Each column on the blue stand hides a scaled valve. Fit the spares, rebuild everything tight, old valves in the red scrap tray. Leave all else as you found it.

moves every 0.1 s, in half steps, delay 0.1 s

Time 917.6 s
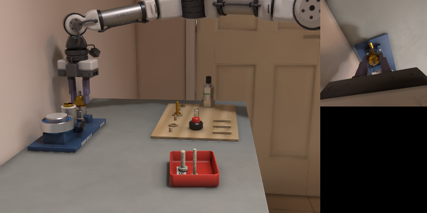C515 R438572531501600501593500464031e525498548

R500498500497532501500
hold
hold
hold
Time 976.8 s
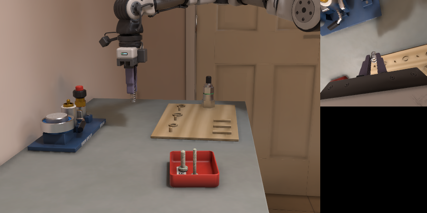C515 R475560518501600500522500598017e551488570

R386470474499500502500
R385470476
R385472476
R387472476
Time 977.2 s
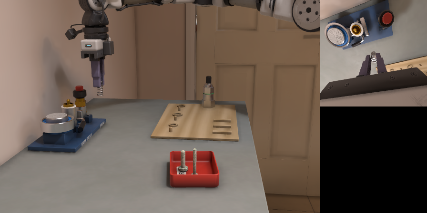C515 R452554512501600499522500598017e534489557

R405482481
R428496487
R458506495
hold
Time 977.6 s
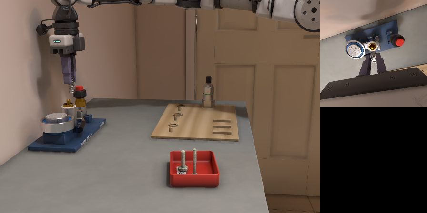C515 R435552508501600500522500598017e521491540

hold
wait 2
R500500500
hold
hold
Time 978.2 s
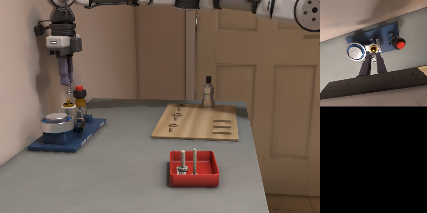C515 R434552508500600500522500598017e520492538

R498514499
R497532501
R497548501
R497552501
R500546500
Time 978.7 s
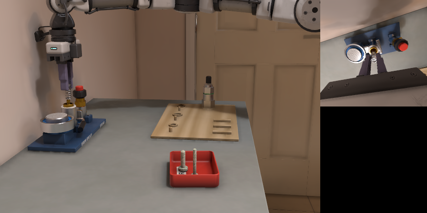C515 R434556508500600500522500598017e519494538

R500536500
R500522500
R500514500500502500513
hold
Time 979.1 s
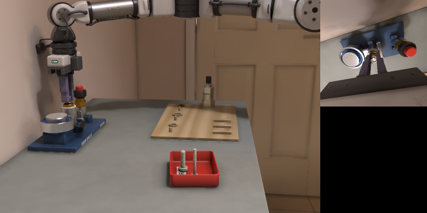C515 R434565508500600500522500598017e519498538

R500502500500500500500
hold
hold
hold
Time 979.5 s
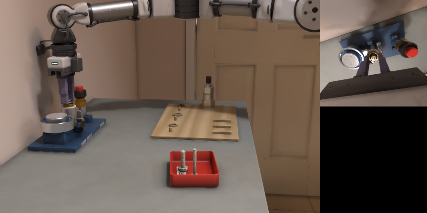C515 R434566509500600500522500597027e519499538

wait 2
R500480500
R505460503500500500520
R526444515
R552446530500502500500
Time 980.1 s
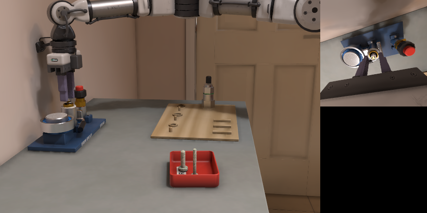C515 R434562509500600500522500597030e519497538

R575458547
R589476554
R598490559498502499500
R600498560
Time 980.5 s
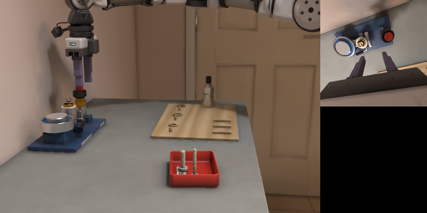C515 R447554517500600500523500597050e530490553

R599502561501504498500
R598504559
R600504560
R600502560499502497500
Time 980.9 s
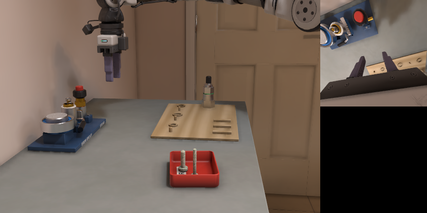C515 R464553527499600500525500597050e548487568

R599502561
R598504559498504499500
R598504559
R598502559501502498500
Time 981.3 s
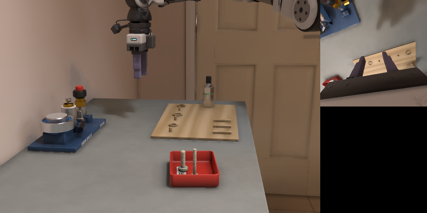C515 R486554541500600500527500596050e568485578

R597502560501502498500
R598502559
R600504560
R598502559501502498500
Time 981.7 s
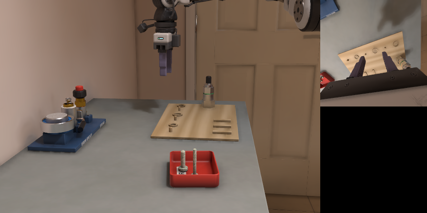C515 R505554553500600500528500596050e590485583

R597502560501504498500
R596502560
R595504557
R587508553500502500500
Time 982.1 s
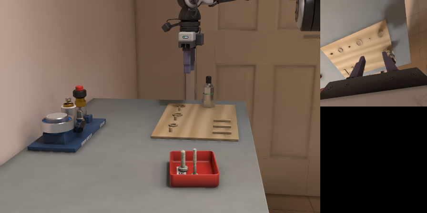C515 R524554565500600500530500595050e613485583

R567512541
R543516525
R521512512
hold
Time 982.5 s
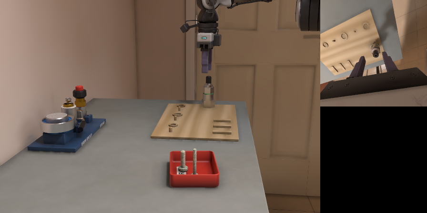C515 R538556573499600500531500595050e628486579

hold
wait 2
R500500500500502500500
hold
hold
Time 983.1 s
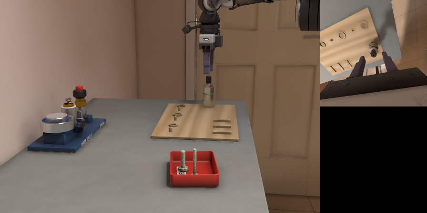C515 R539557574500600500531500595050e629486579

R500520500500498500500
R500540500500496500500
R498560499
R499566502
